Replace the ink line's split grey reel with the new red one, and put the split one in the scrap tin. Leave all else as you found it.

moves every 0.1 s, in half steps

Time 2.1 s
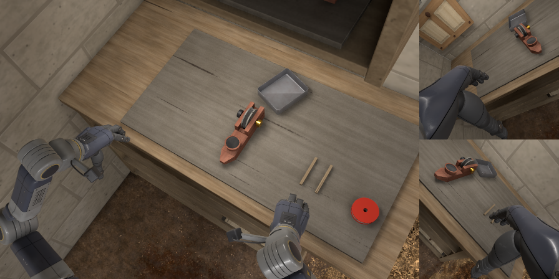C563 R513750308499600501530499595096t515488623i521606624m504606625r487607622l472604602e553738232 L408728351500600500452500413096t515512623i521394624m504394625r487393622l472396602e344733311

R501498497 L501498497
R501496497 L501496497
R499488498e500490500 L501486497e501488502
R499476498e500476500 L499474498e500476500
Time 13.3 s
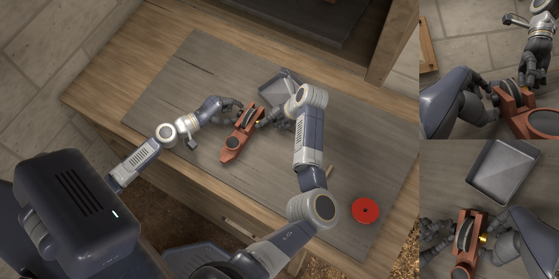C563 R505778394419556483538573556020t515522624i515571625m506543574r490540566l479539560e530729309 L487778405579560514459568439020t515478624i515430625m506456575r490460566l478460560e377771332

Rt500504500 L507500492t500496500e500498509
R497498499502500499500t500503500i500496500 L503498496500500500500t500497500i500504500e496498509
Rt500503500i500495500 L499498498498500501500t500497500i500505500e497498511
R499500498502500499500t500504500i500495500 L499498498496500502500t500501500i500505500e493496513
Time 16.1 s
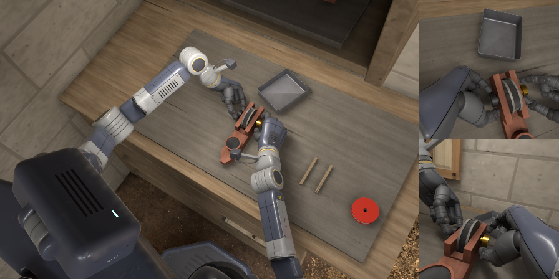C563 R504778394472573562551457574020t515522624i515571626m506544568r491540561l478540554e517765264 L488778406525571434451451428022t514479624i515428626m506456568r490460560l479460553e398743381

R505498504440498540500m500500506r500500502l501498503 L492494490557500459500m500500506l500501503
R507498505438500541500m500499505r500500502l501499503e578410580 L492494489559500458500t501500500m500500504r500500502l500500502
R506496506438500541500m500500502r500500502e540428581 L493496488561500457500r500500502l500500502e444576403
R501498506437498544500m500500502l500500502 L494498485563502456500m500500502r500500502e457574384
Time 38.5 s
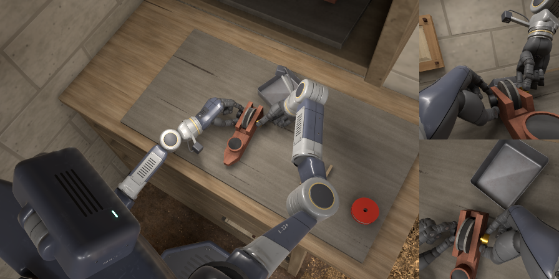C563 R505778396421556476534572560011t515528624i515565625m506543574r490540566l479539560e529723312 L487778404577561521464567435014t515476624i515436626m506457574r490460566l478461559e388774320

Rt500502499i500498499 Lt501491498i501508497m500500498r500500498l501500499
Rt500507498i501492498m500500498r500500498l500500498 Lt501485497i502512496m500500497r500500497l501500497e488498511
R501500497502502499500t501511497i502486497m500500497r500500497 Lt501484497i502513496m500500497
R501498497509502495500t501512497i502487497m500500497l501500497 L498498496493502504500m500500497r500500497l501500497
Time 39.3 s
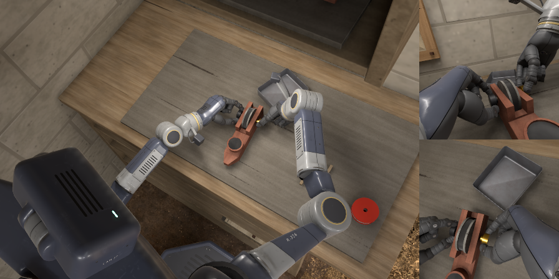C563 R506778396428568488541556572009t515530624i515564625m507543568r491540560l479540555e535726305 L487778404570571508457550425012t515473624i515436626m507457568r490460560l479461554e386774326

R496496493546500475500m500500497r500500497l500500498 L501496506454498525500t500487497m500500497r500499497l500499498
R497496490551500472500 L502498508447498529500
R496496489556500469500m500500497r499501498l500501498 L502498508444498531500m500500497r500499498l500499498
R494496489558500468500 L502500508442498532500
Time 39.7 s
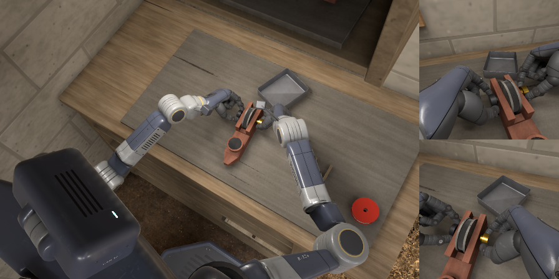C563 R505778395445581519548513587009t516530624i515564625m507543565r490540558l479540552e542732288 L488778405553582478452507413012t515474624i515436626m507456565r490459557l479459552e385768350

R494498489558500468500 L502502508440500533500
R494500489558500468500m500501498r500501499l500501499 L501502506440500533500t500486496m500499499r499499499l500499499
R494500489558500468500 L503504505443500534500
R494500489558500468500 L502504504443500534500
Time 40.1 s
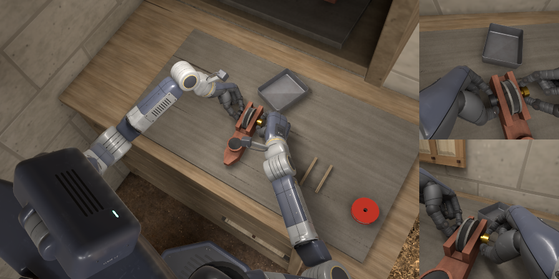C563 R505778394464576554545464581009t515530624i515564625m507544563r490541557l478541551e535750271 L488778406533575442457457420013t515474624i515436625m507456563r490458556l478458551e394754371

R495502491555500467500m500501500r500502499 L500504504444500531500m500499499r500498499
R496502493546502472500 L499504503453500526500
R498502492537502480500t501510498i501491498r500501500 L501502502465500519500t501490498i502510497r500499500
R499502494521500488500t500503499i500497499r500499500 L500500500481500511500t500497499i500503499m500501500r500501500
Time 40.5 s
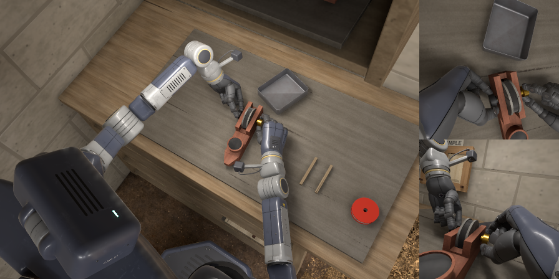C563 R505778394477561576537433565010t515529624i515564625m507545563r490543556l478542551e512768261 L488778406522557420467428439013t515474624i515436626m507455563r490457556l478458551e406742380

R498500496509500495500t500499500i500501500m500499500 L499500498493500504500t500501500i500499500m500501501
R499498498502500499500t500498500i500502500r500499500 Lt500502500i500498500r500501500
R499498498495500503500t500497500i500503500 L496498497505500497500t500503500i500497500
R503496501479500512500t500496500i500505500r500500501l500500501 L495498496523500487500t500505500i500495500r500500501l500500501
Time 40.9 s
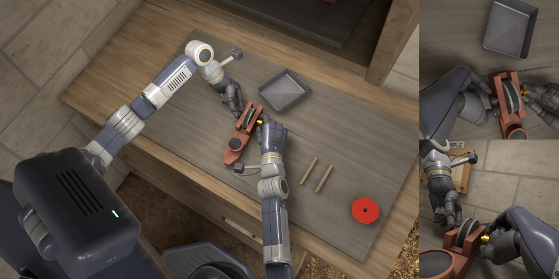C563 R505778394476562575537435566014t514526624i515567625m507544563r490541556l478542551e510768261 L488778406522558422466429438017t515476624i515432626m507456563r490458556l478458551e407741381

R504494503464500522500t500495500i500505500m500499505r500500503l500499501 L495496496539500479500i500493500m500501505r500501504l500501503e446542477
R505496504450500530500i500504500m500500507r500499504l500498505 L493494492549500473500i500495500m500501507
R503498505442500532500t501498500m500501507r500499507l500499503e636374573 L492494490556500469500m500501507r500501507l501502505
R503496505441498530500m500500506l500499502 L492496490558500468500m499500506l500500503
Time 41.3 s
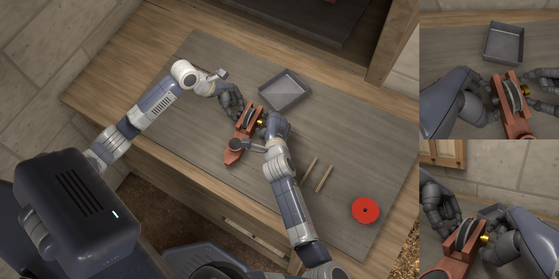C563 R505778394460579547547473584021t515522624i515572625m507544570r490540562l478540555e535750271 L487778406537578449455467417023t515480624i515427626m507457571r490460562l478460555e394753372

R507496505444500531500m500500505r500500504l501499503e569376581 L495494491556502469500r500500504l500500503
R508496507444502531500m499500502e524420573 L494496489555502467500r500500502l500500502
R505498509439500534500m499500502r500500502 L495498487560500465500r500500502
R499500507440498535500t500504500i500495500l500500502 L495500487561500466500t500495500i500506500m500499501l501501502
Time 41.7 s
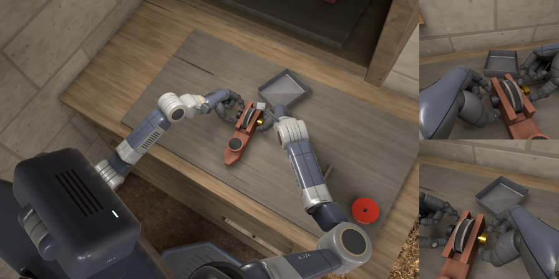C563 R506779395444581516549518585021t515522624i515572625m506544573r490540565l479539558e544730288 L487778405554582480452511413023t515480624i515426626m506457573r490460565l478460558e386767350

R498498505447500532500m500500501l500500502 L496500489554500470500l501501502
R500500504452500529500t500504500i500495500 L499502489548500471500i500506500
R500502504457500526500t500503500i500495500 L499502489543502474500t500496500i500506500e504514420
R499504503465500519500t500503500i500495500 L497502495535500481500t500496500i500506500e500506450
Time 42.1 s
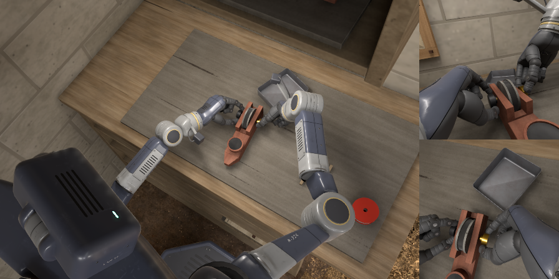C563 R506778395425565485539561569013t515527624i515566626m506544574r490540566l479539559e537724304 L487778404572568511459555427015t515475624i515434626m506456574r490460566l479461560e386774326

R501502502474500514500t500503500i500494500 L496502497526500486500t500496500i500507499
R500502500477500513500t500503500i500499499 L497504495523500487500t500498500i500504499
R499502498484500509500t500501500i500496499 L496502497518498492500t501492498i501508498m500500498r500500498l500500499e499500487
Rt500507498i501491497m500500498r500500498l500501499 Lt501486496i502513496m500500497r500500497l500500497
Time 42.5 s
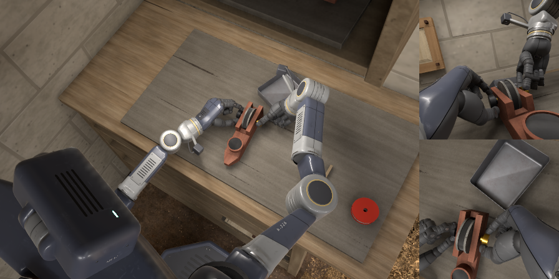C563 R506778396420556476533573560011t515528624i515564625m506544574r490540566l479539559e529721313 L487778404577560522465568436014t515475625i515437626m506456573r490460565l479461559e387774320

Rt501512497i502485496m500500497r500500497l501500497 Lt501484496i502514496m500500497l501500497
Rt501514496i502485495m500500497l501500497 Lt501483496i502514496m500500497r500500497
R500498496504500495500m500500497r500500497l501501497 L498498496495502503500m500500497r500500497l501499497
R500496496515500490500i502486496m500500497r500500497l501500497 L499498498486502508500t500484496m500500497
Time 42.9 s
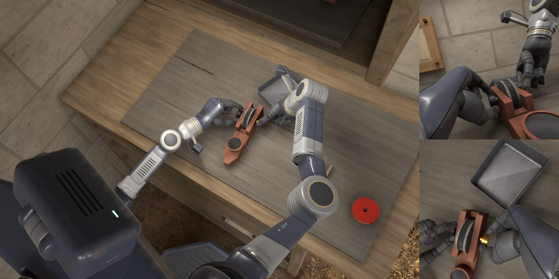C563 R506778396422558477535570562010t515529624i515563625m506544571r491540562l479540556e529721313 L487778404576562519463565434012t515474624i515436626m506456569r490460561l479461555e386774321

R498496496521500488500m500500497l500500498 L499498498479500512500i502515495m500500497r500500497l500500498
R499496494528500485500m500500497r500500497l500500498e538512452 L500496500472500515500m500500497r500500497l500500498
R499494494537500480500 L501498502463500520500
R498494492544500476500m500500497r499501497l500501498 L501498506454500525500m500500497r500499497l500499498
